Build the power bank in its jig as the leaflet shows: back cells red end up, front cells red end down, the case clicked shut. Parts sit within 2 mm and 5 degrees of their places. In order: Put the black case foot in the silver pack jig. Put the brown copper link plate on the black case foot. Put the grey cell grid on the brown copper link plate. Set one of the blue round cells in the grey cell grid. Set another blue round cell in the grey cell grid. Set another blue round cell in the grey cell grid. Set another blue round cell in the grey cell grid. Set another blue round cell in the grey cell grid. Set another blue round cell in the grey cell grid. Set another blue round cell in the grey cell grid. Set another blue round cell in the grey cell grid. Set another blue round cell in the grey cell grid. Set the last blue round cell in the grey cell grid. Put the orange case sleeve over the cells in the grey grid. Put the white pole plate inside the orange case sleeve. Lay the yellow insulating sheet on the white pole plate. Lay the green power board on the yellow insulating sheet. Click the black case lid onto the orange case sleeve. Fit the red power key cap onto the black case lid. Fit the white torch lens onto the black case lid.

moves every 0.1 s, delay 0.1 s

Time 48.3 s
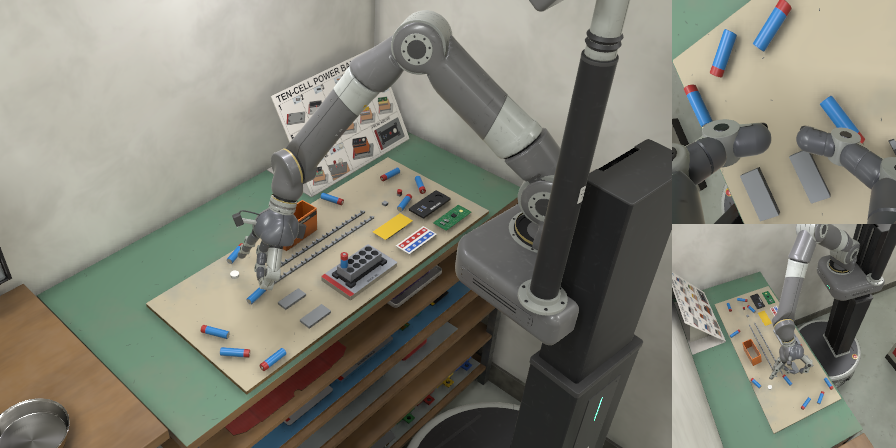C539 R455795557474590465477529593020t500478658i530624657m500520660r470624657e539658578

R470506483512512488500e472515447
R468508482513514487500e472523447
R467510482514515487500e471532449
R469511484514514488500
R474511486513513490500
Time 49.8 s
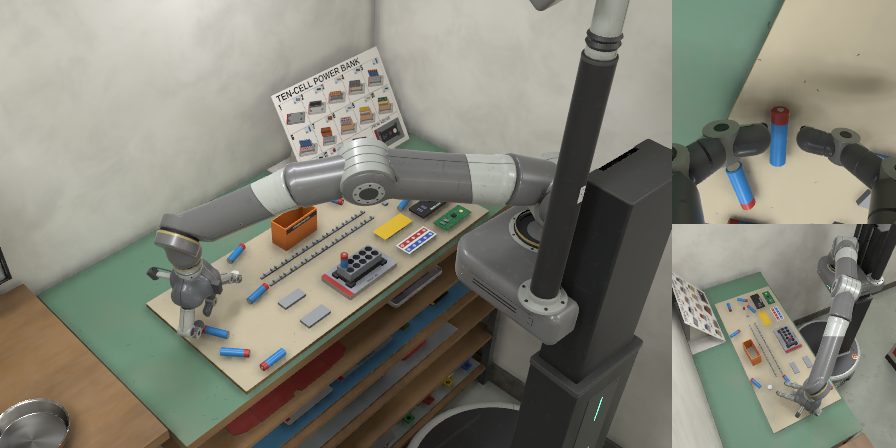C539 R424808540504599511530488595020t500478658i530625657m500520660r470624657e512700531

R500507501500501500500
R499513501
R499515501
R499513500
R501509500
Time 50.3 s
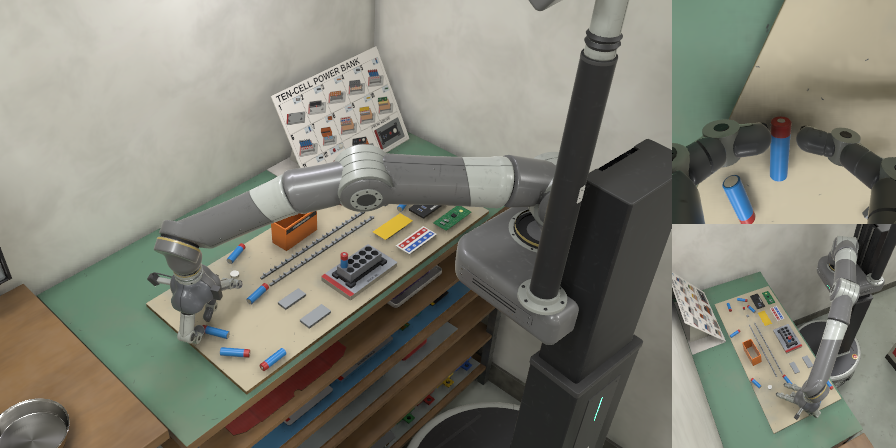C539 R424813541504599511531488594020t500478658i530625657m500520660r470624657e512704532

R501506500t500504500m500496500
R500503500t500505500m500495500
Rm500495500
Rt500499500m500499500
Rt500502499i500498502m500494497r500498502
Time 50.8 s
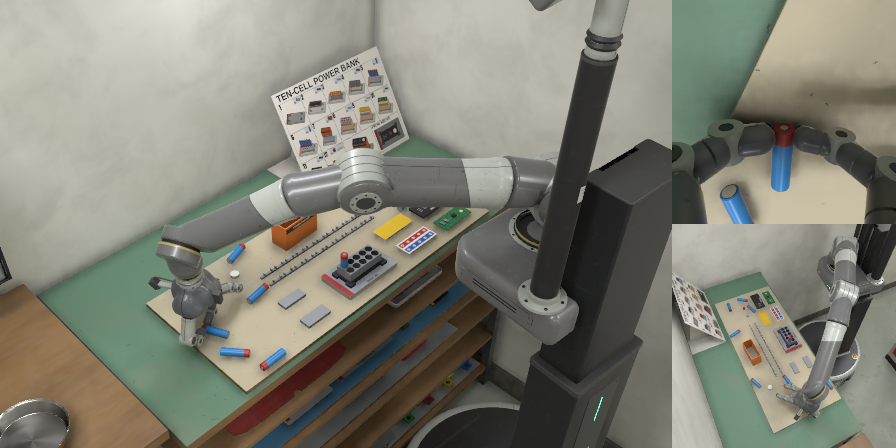C539 R424815541504599511531488594013t500481658i530625657m500517661r470624657e511706532

Rt500505496i500493506m500489493r500495504
R500498500t500509495i500493506m500486492r500493506
R501487501500497500500i500492506r500492506
R504474502500493499500t500509496i500492506m500487494r500492506
R512459505500486498500i500492506r500492506
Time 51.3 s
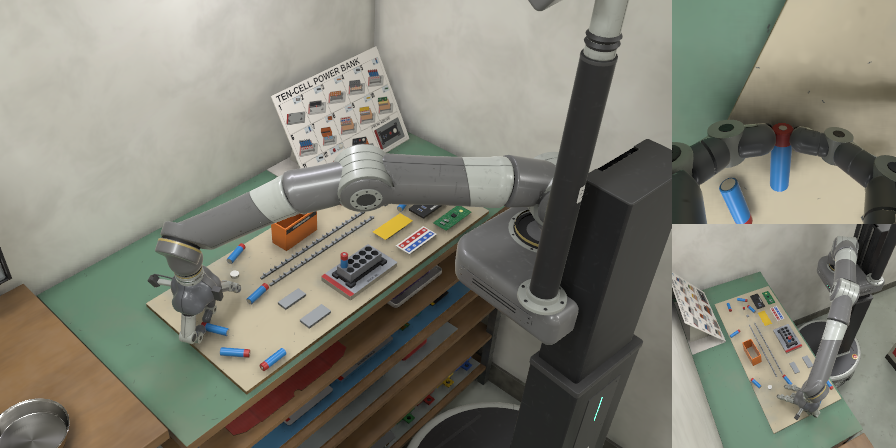C539 R424812541504599511528488595010t500481657i530616664m500515659r470616663e512704532

R522451510499479497500i500492505m500486493r500492505
R531451516499475497500t500509495i500492505m500485492r500492505
R538457519499474497500i500492505r500492505
R541465520496475499500i500492505r500492505
R542471521493476501500i500493504r500492504
